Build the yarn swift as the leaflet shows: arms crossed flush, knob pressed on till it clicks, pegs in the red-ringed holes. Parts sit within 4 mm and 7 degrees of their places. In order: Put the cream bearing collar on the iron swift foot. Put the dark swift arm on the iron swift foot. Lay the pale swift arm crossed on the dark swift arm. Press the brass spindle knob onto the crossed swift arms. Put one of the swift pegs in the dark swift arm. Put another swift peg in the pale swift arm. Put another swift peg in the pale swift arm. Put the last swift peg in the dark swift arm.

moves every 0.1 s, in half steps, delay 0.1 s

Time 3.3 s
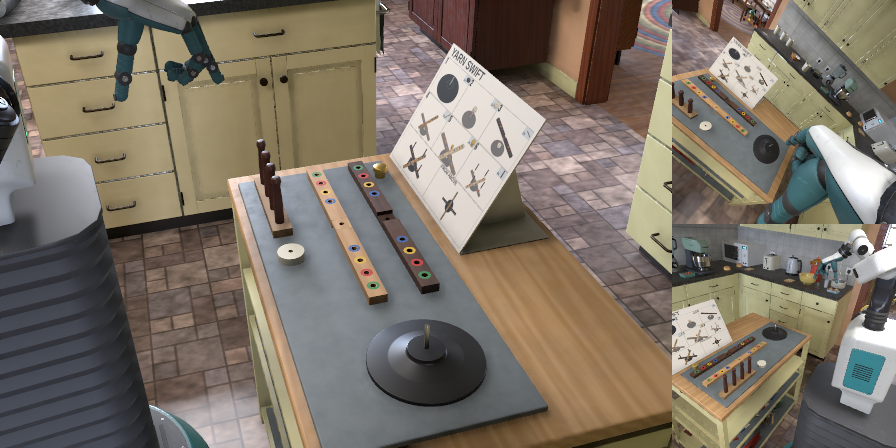C534 R445589455500600500593500537073t515488623i516605624m506546588r489542588l478545593e377590401

Rl501501491
Rr501500495l501500498
Rr500500498l500500498
Rl500500498
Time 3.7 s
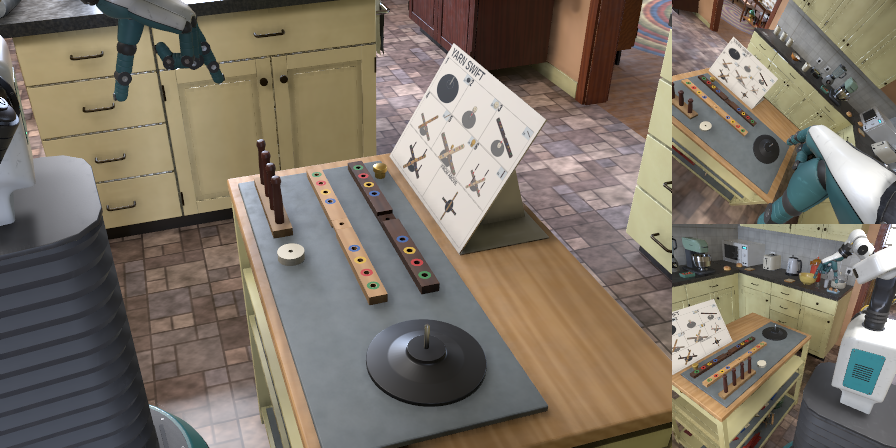C534 R445589455500600500593500537072t515488623i515605624m506544575r490540567l479539562e377590401

Rl500500498
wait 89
R505506515501500501500t500506502i500488502
R512518528501502501500t500512502i500483502e557544498
R527532544506506503500t500511501e572550505
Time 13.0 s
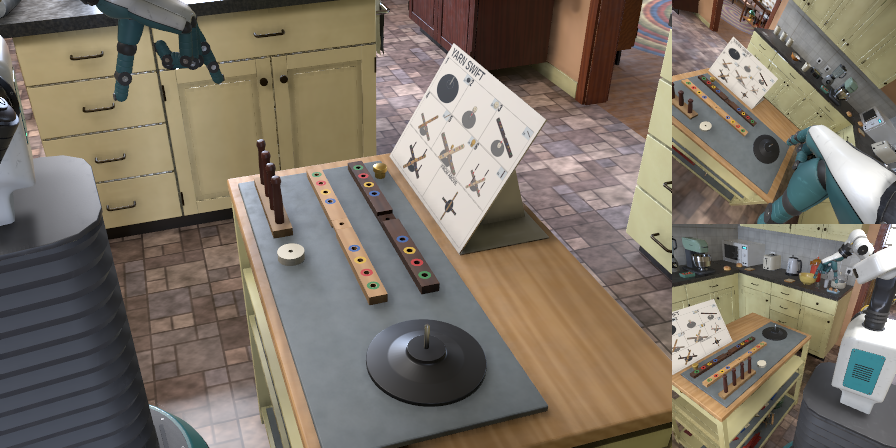C534 R445589456500600500593500537070t515489623i515603624m506544575r490540566l478539560e379591401

R540542557510512504500t500511500i500496500e561534508
R555550567516516507500t500502500i500497500e538512509
R562556569519520506500t500518501i501479499m500500497r500500498l501500498e523492508
R564560563520522505500t500505500i500496500m500500499r500500499l501500500e550528511
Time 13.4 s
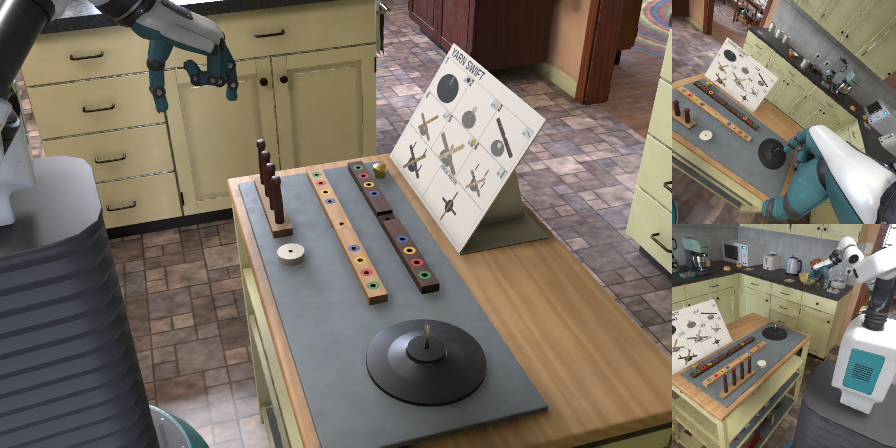C534 R452598465497600507595500531050t515502625i515590626m506544575r490540566l478539560e390597402

R566568561520522502500t501525498i501480498m500500498r500500498l500500498e571562515
R567576557520522502500t500495499i499512500m500500501r500500501l500500501e569572517
R561578549517524502500e553568517
R548570539514520502500e550586520
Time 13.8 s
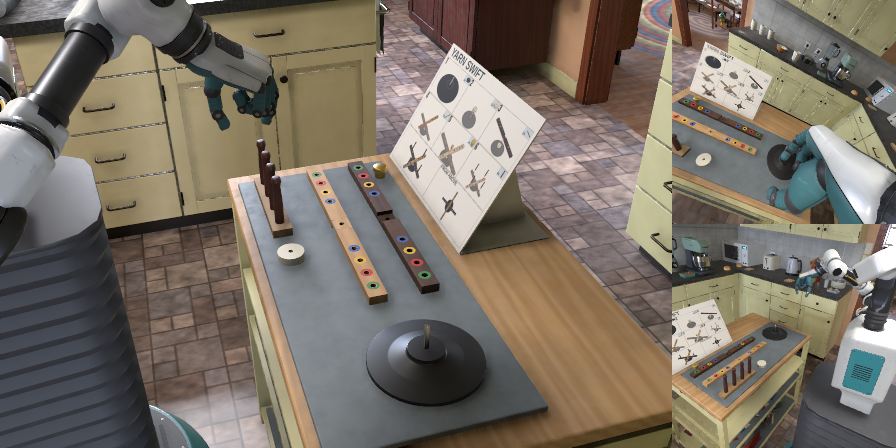C534 R465613477496598521599500516025t516519625i516574625m506544573r490540565l479539558e400604405

R535556533511516500500e550602528
R529550527510516498500e554620545
R531554529510516498500e555642567
R534564534511518500500e551660592
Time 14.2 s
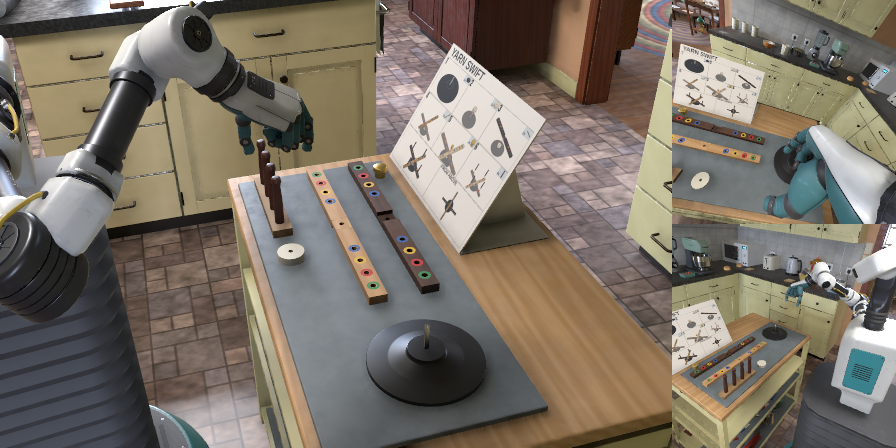C534 R473626483499595530600500503045t515506625i515588626m506544574r490540566l479539560e410624410

R537572537511518500500
R535578541511520500500
R533580541510520498500
R531582546510522498500
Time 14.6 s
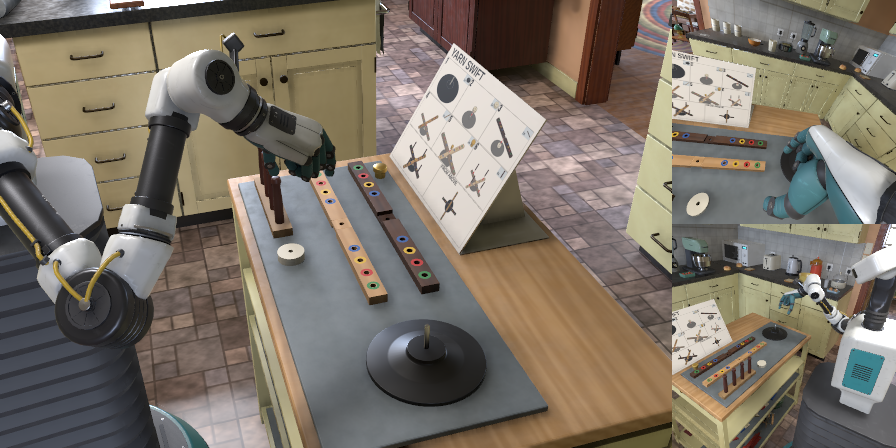C534 R481640490504592538600500491046t515506625i515588626m506544574r490540566l479539560e419656432

R530580544510522498500
R528580546508522497500
R527574547507524496500
R523562546506522497500
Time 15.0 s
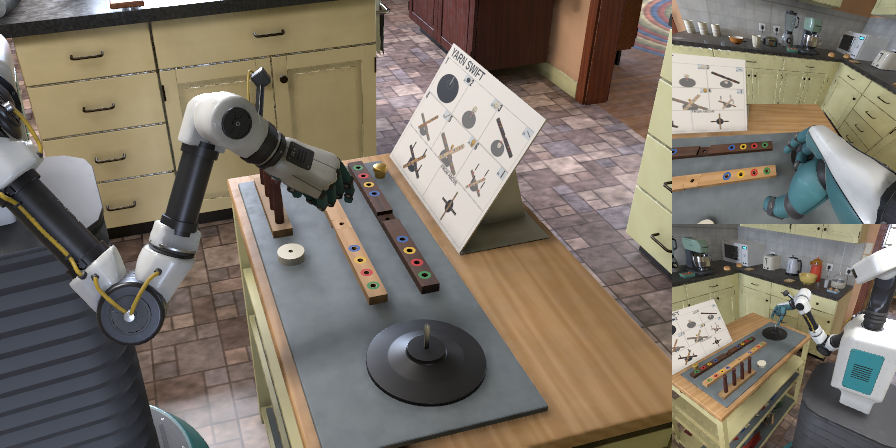C534 R487657499510589545597501476046t515506625i515588626m506544574r490540566l479539560e415679462

R517546538503518497500
R509528525501512499500
R503512511
hold
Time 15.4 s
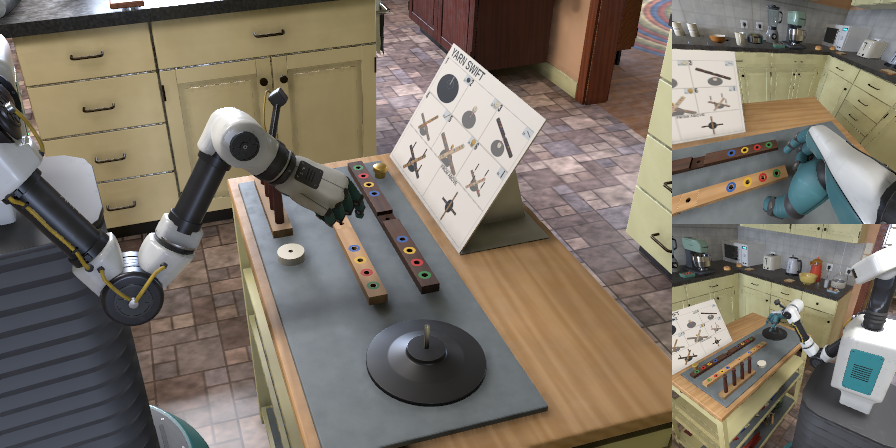C534 R492667506517587546593501464046t515506625i515588626m506544574r490540566l479539560e408685482

hold
hold
hold
hold
R497494503
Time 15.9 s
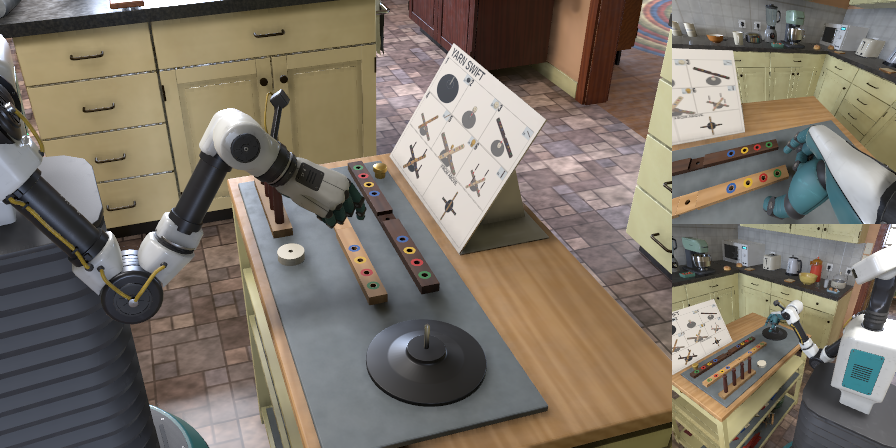C534 R492668507518587546593501463046t515506625i515588626m506544574r490540566l479539560e408686483

R496492504
hold
hold
hold
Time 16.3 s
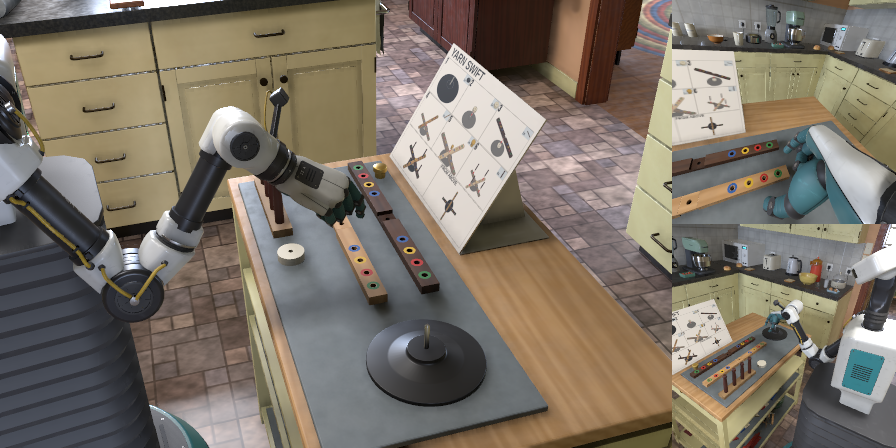C534 R492667507518587546593501463046t515506625i515588626m506544574r490540566l479539560e408685483

B499500502
B491503512
B478506530
B465509546
B459511555
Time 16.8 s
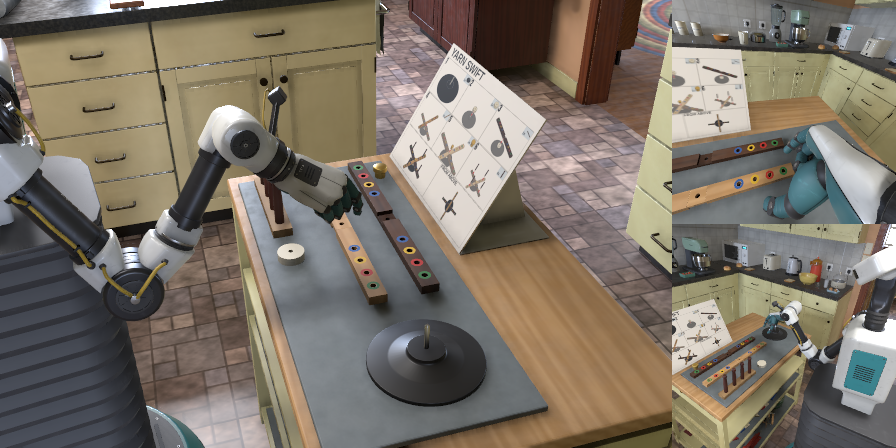C534 R489668513515587546594501467046t515506625i515588626m506544574r490540566l479539560e405686486

B459511554
B467508544
B479505528
hold
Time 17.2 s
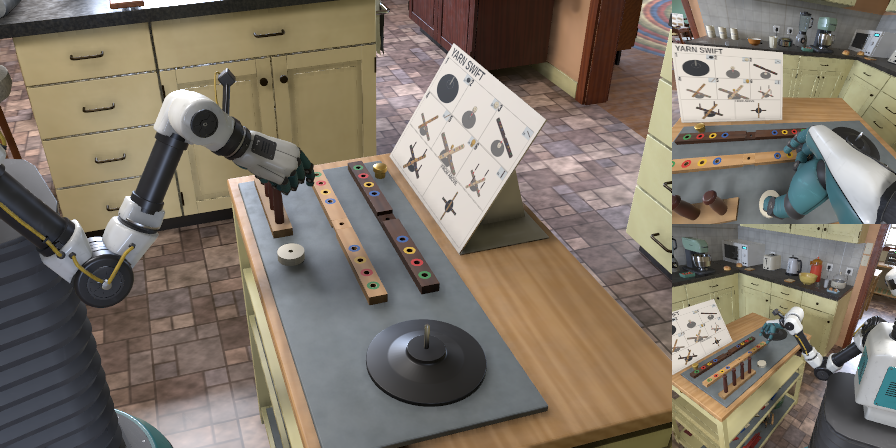C534 R468666532509587548598500482046t515506625i515588626m506544574r490540566l479539560e392686493

hold
hold
hold
hold
